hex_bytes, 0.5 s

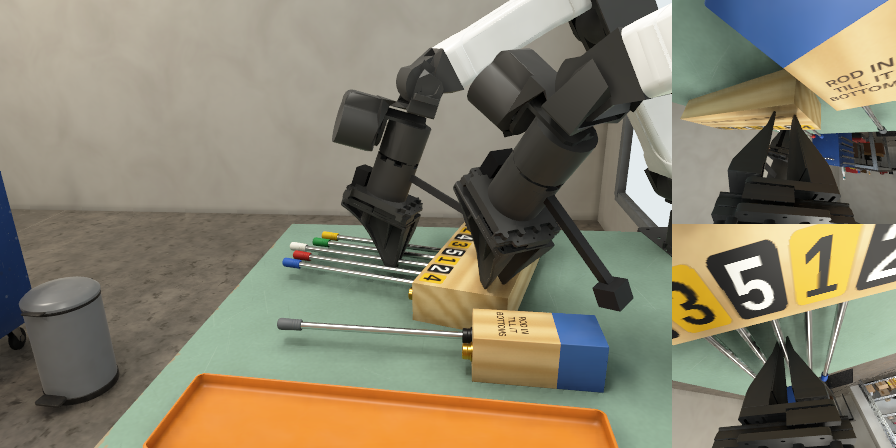R 65 310 708, -33 94 8, -46 -9 -88, 7. L 166 268 557, -24 79 57, -92 -1 -38, 22. Camera 331, -2 33 94, 100 5 0

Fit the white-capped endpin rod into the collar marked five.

9277FC7949217C47AFFFF800800800800800800B41
